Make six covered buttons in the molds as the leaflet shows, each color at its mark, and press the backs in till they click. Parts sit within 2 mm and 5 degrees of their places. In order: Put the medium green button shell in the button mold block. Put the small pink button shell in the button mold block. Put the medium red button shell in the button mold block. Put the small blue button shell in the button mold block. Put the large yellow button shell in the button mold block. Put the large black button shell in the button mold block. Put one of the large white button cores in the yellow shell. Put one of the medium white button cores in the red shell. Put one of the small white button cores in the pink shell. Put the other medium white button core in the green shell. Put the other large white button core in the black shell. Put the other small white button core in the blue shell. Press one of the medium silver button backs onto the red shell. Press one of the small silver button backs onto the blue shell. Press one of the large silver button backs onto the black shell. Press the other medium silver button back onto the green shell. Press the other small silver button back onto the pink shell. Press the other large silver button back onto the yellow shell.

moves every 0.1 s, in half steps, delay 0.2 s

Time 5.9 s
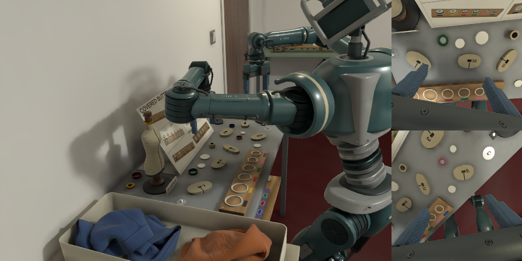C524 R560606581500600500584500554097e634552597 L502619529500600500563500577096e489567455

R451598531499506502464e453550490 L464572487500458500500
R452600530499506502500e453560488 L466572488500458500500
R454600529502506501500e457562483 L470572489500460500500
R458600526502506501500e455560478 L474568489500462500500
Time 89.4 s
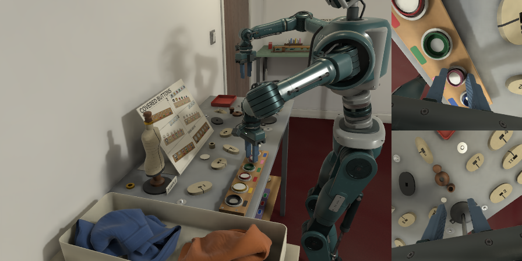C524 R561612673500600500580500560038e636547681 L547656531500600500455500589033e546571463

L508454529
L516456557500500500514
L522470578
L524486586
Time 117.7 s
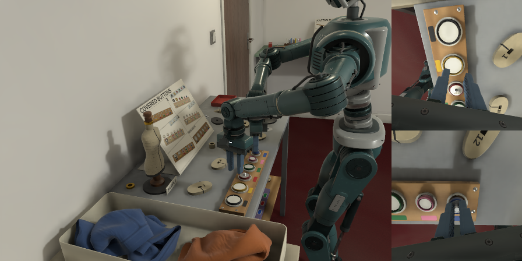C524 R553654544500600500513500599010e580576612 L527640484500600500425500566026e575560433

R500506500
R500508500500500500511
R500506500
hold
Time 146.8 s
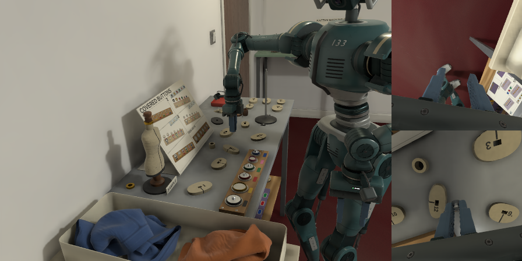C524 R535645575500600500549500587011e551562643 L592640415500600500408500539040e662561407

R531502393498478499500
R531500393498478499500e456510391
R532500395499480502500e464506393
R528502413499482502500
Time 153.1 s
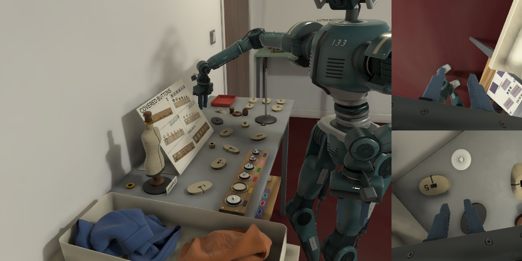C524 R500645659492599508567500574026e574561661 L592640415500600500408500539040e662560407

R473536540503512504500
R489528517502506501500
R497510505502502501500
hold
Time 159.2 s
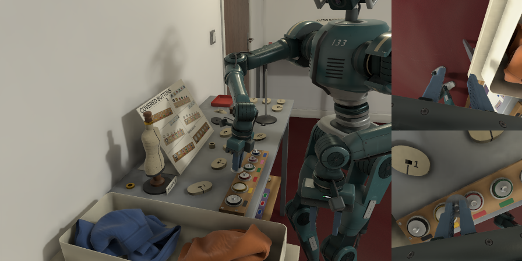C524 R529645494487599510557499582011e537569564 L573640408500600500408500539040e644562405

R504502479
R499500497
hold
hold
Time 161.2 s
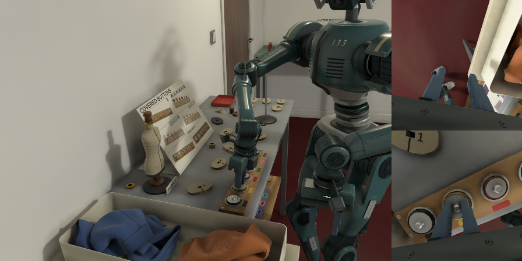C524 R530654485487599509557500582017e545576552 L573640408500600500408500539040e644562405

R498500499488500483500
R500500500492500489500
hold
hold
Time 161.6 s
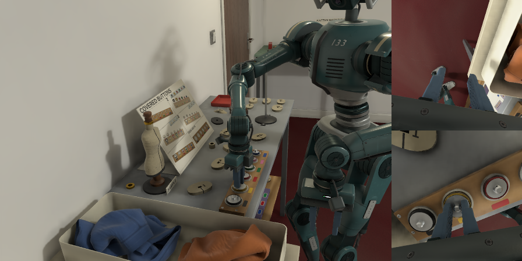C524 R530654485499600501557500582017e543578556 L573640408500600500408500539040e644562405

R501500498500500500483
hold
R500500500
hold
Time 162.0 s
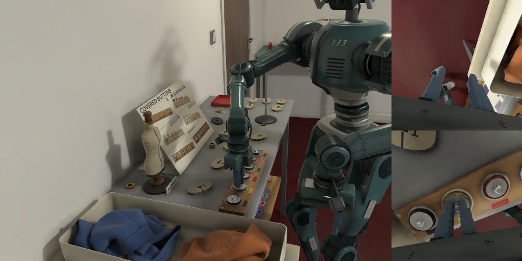C524 R530654485500600500557500582011e543578557 L573640408500600500408500539040e644562405

hold
R500506500
R500514500
R500518500
R500524500
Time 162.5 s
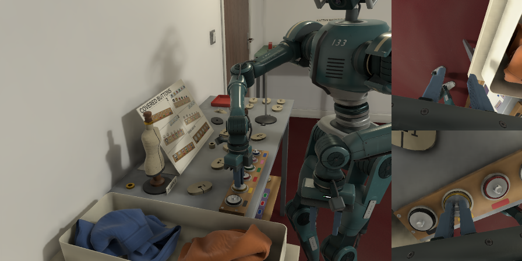C524 R530654485500600500557500582011e543578557 L573640408500600500408500539040e644562405

hold
R500520500
R500510500
R500500500
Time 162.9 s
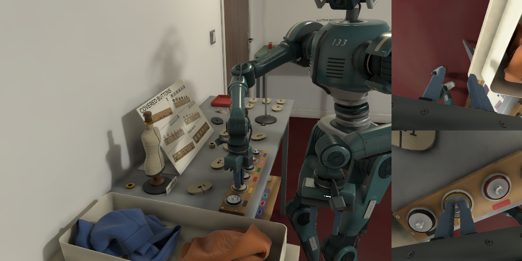C524 R530655485500600500557500582011e543579556 L573640408500600500408500539040e644562405

R500492500
R500486500
hold
R500496500
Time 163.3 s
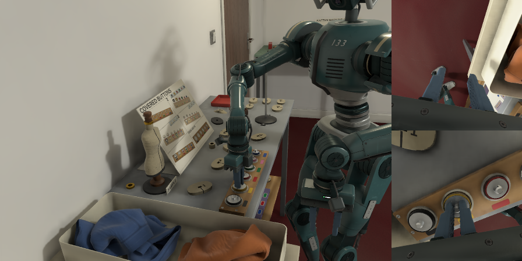C524 R530654485500600500557500582011e543578557 L573640408500600500408500539040e644563405

hold
hold
R500504500
R500508500500500500510
R500508500
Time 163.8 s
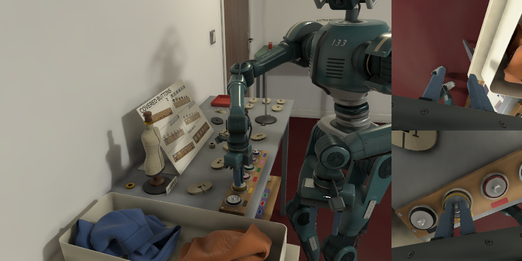C524 R530653485500600500557500582011e542577557 L573640408500600500408500539040e644562405

hold
hold
R500496500
R500480500
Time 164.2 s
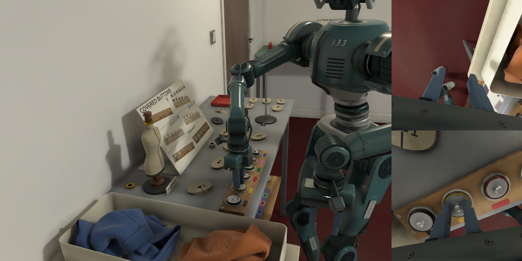C524 R530654485500600500557500582021e543578557 L573640408500600500408500539040e644562405

R501460503
R506440519
R512426535500500500519
R518426549
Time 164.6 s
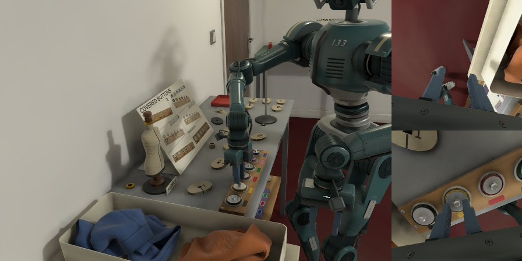C524 R530649486500600500557500582021e542576558 L573640408500600500408500539040e644562405

R521434557
R519448552
R515462541
R509480522
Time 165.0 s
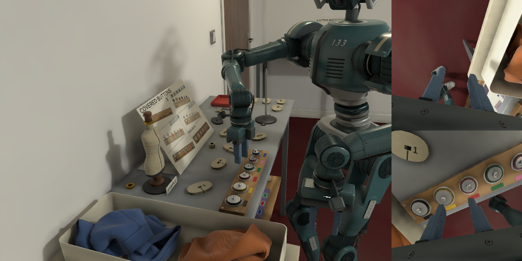C524 R534634496500600499557501582040e535567570 L573640408500600500408500539040e644562405

R503492508
hold
hold
hold
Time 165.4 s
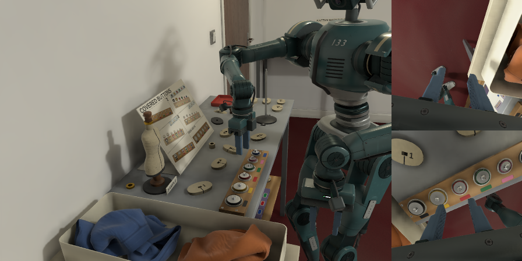C524 R535630500500600500557500582040e533564575 L573640408500600500408500539040e644562405

hold
hold
hold
hold
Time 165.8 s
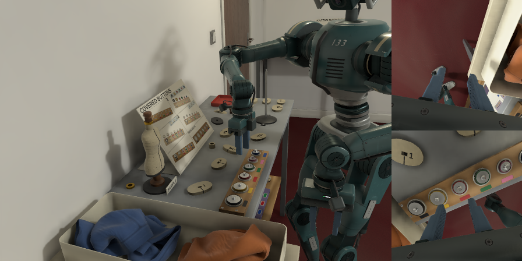C524 R535630500500600500557500582040e533564575 L573640408500600500408500539040e644562405

hold
hold
hold
hold
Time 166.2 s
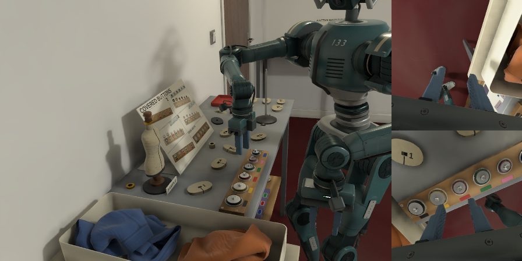C524 R535630500500600500557500582040e533564575 L573640408500600500408500539040e644562405

done
